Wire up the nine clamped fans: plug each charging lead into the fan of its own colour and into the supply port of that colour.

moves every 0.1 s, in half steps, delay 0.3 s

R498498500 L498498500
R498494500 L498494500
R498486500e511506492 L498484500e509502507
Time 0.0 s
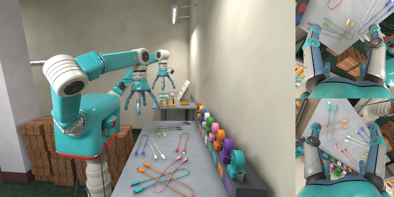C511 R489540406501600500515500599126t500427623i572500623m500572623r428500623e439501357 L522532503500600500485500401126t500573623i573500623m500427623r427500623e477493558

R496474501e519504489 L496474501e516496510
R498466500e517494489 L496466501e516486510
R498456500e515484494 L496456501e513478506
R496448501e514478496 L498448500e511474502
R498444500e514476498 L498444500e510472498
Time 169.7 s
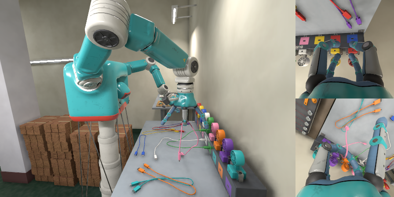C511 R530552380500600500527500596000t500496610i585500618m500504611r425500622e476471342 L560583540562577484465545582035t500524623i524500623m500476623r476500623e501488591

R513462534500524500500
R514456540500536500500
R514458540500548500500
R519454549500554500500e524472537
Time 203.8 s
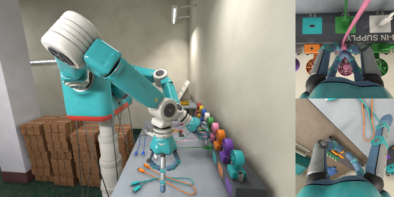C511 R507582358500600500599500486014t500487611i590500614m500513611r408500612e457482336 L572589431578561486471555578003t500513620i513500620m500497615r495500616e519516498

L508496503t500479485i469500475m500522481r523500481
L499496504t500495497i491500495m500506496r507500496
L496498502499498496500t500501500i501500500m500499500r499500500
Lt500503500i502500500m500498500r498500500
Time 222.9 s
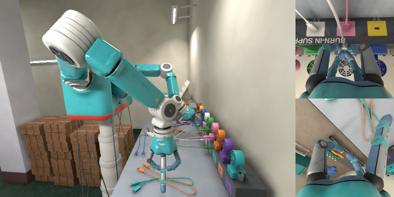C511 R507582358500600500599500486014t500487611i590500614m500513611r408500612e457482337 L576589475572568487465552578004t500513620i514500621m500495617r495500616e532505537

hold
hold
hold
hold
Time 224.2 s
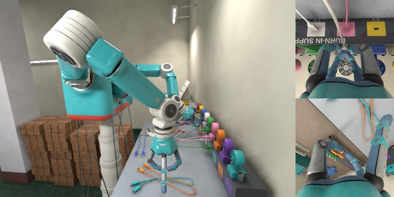C511 R507582358500600500599500486014t500487611i590500614m500513611r408500612e457482336 L575589476573568487465552578004t500512620i514500621m500496617r496500616e533505537

hold
Lt500483489i473500480m500517486r516500487
Lt500479485i469500474m500522481r521500482
L496494501t500481487i471500478m500520484r519500485
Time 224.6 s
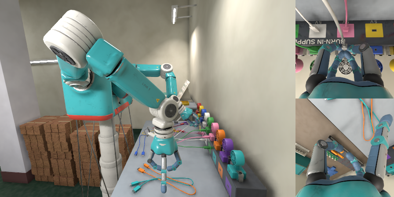C511 R507582358500600500599500486014t500487611i590500614m500513611r408500612e457482336 L573589476573568488465552578006t500513621i514500621m500494618r495500617e533505538

L482482502t500478484i467500472m500523479r523500480e502482500
Re496504499 L462468505
L435460510500498502500
L417462515500498502500m500523480r522500481
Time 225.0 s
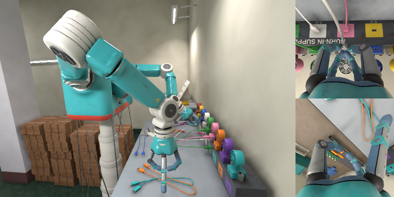C511 R508582358500600500599500486014t500487611i590500614m500513611r408500612e457482336 L572588476573567487465552578005t500513620i514500621m500495617r495500617e533503538

L408510522501498504500t500477483i465500469m500525477r524500478
L417550525t500474479i462500463m500528472r527500473e499548494
L425576526502498504500t500474480i462500464r527500474e499564490
L432580523t500478485i467500472m500523480r522500481e494574487
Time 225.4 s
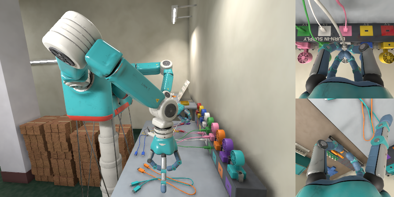C511 R507582358500600500599500486014t500487611i590500614m500513611r408500612e457482336 L555583480572569488463552578005t500513620i514500621m500495617r495500616e533500540

L442570522500500502500e493564489
L458554516t500477484i466500471m500524479r523500480e491554495
L477544509e492544497
L490538503e493532495
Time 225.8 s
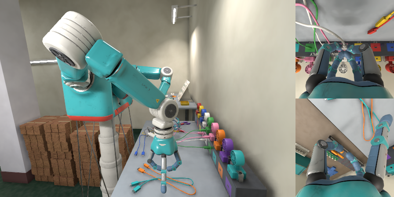C511 R507582358500600500599500486014t500487611i590500614m500513611r408500612e457482336 L541600485570570489462550578004t500513620i514500621m500495617r496500616e532515538

L498528500
L498520500t500482489i472500480m500519485r518500486
L500510500t500494497i489500495m500507496r507500496
Lt500501500i501500500m500499500r499500500
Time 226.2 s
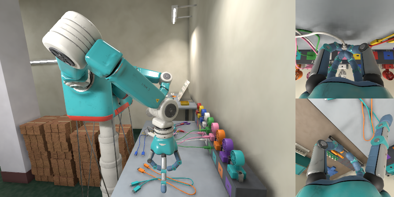C511 R507582358500600500599500486014t500487611i590500614m500513611r408500612e457482336 L538608486570570489462550577004t500513620i514500621m500495617r496500616e530521537

Lt500502500i502500500m500498500r498500500
Lt500503499i503500499m500498499r497500499
L498496502t500503499i503500499m500497499r497500499
Lt500509501i508500500m500489503r488500503
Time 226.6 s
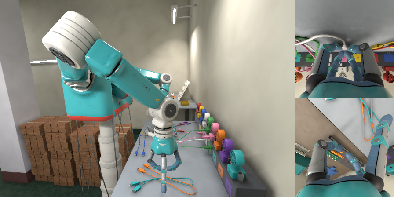C511 R507582358500600500599500486014t500487611i590500614m500513611r408500612e457482336 L538610486570570489462550578010t500515621i516500622m500492618r493500618e530523537

Lt500510502i509500501m500487504r486500505
Lt500506502i506500501m500487504r487500505
Lt500504502i505500502m500491503r491500504
L498498500i504500502
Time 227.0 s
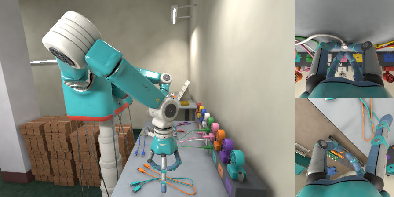C511 R507582358500600500599500486014t500487611i590500614m500513611r408500612e457482336 L538610486570570489462550577025t500522621i522500622m500484620r484500619e530523537

L498488500t500504502i504500502m500497501r497500501
L498476500t500504502i504500502r498500500
L498464500i501500500
L498454500t500495500i495500500m500503501r503500501
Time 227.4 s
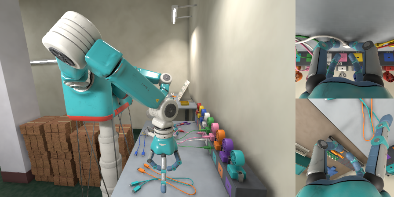C511 R507582358500600500599500486014t500487611i590500614m500513611r408500612e457482336 L538610486570570489462550577035t500524622i524500623m500476623r476500623e530523537

L500448500t500488496i484500494m500513495r514500495e508458503
L500450500t500495499i496500499m500502500r503500500
L498468500t500488495i483500493m500516493r516500493
L498486500t500503501i504500502m500496502r496500502
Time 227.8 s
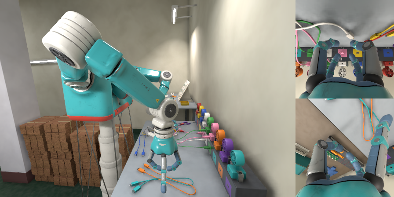C511 R507582358500600500599500486014t500487611i590500614m500513611r408500612e457482336 L538600486570570489462550578031t500522623i522500623m500478623r478500623e531516538

hold
hold
L501510504500482500500
L505522507500462500500t500501501
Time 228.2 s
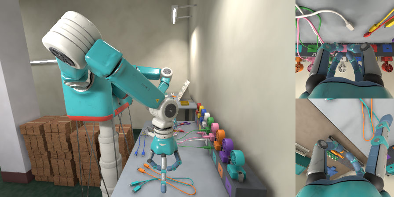C511 R507582358500600500599500486014t500487611i590500614m500513611r408500612e457482336 L538596486570570489462550578023t500519622i517500621m500483621r483500622e532513539

L505526507500452500500
L505524507500448500500e488546471
L505524507500448500500e486542472
L505526505500454500500e485542476
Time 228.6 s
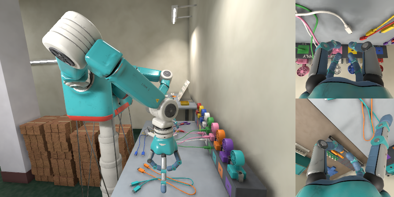C511 R507582358500600500599500486014t500487611i590500614m500513611r408500612e457482336 L539600487571571505445550567030t500522623i521500623m500479623r479500623e531520536

L502532504500470500500e486538484
L500534502500484500500t500497499i498500500m500502500r502500500e489532489
L500524502t500492497i490500496m500510496r510500496e491522493
L500512500t500496500i497500500m500502500r503500500e496510499
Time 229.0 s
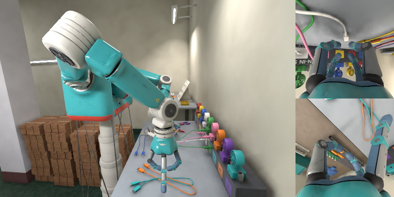C511 R507582358500600500599500486014t500487611i590500614m500513611r408500612e457482336 L540606489565571527427550547030t500522623i521500623m500479623r479500623e528527531

L498504500t500497501i497500501m500503501r503500501e498504498
Lt500503501i504500502r501500502
Lm500503501
Lt500493497i489500495m500511495r511500494
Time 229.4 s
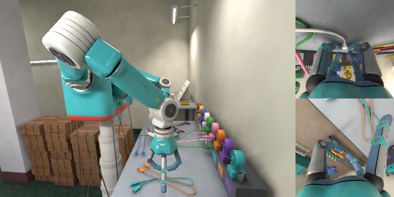C511 R507582358500600500599500486014t500487611i590500614m500513611r408500612e457482336 L541611489564571530425550544019t500516622i516500622m500483621r484500622e526532530

Lt500477487i470500479m500530478r530500477
Lt500467474i458500459m500540458r540500458
Lt500472479i463500466m500528472r528500473
L498496500t500480486i468500475m500521484r520500484
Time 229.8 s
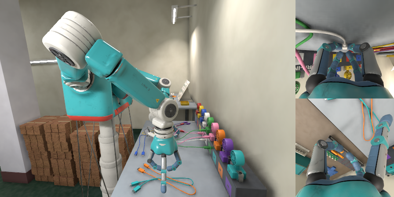C511 R507582358500600500599500486014t500487611i590500614m500513611r408500612e457482336 L540611489564571530425550544013t500515622i515500622m500489621r490500621e526532530

L498486500t500478484i465500471m500523481r522500481
L500472500
L500458500
L500452500
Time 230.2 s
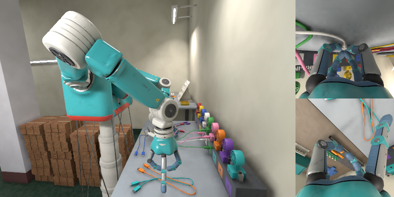C511 R507582358500600500599500486014t500487611i590500614m500513611r408500612e457482336 L540611489564571530425550544004t500512621i514500621m500494617r496500616e526532530

L500468500
L498488502
hold
hold
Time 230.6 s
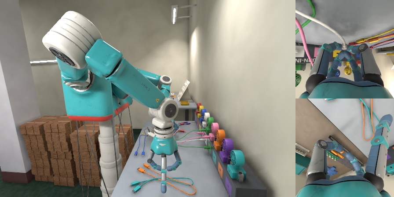C511 R507582358500600500599500486014t500487611i590500614m500513611r408500612e457482336 L540603489564571529425550544004t500512621i514500622m500494617r496500616e528527531

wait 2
L509472495500512498500
L524448487500526498500e516446512
L544444478500536498500i465499470e516436516
L559452472500544498500e513438523
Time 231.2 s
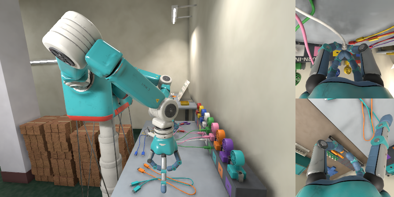C511 R507582358500600500599500486014t500487611i590500614m500513611r408500612e457482336 L540602489565571529426550545004t500512621i514500622m500494617r496500616e528527532

L569458469500548498500e512438527
L573464470502548498500t500477483i465500471m500524480r523500480
L576478476502542498500
L574490482500534498500
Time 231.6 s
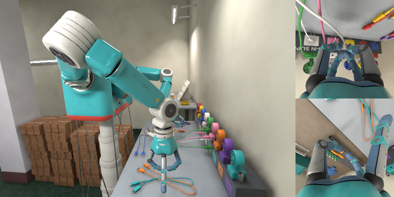C511 R507582358500600500599500486014t500487611i590500614m500513611r408500612e457482336 L552591483571570509442551564004t500512621i514500622m500494617r496500616e532514535

L561498490498520500500t500475481i463500467m500526477r525500477
L545500492i463500468r524500478e500496498
L526498495500502500500t500477483i465500471m500524480r523500480
hold
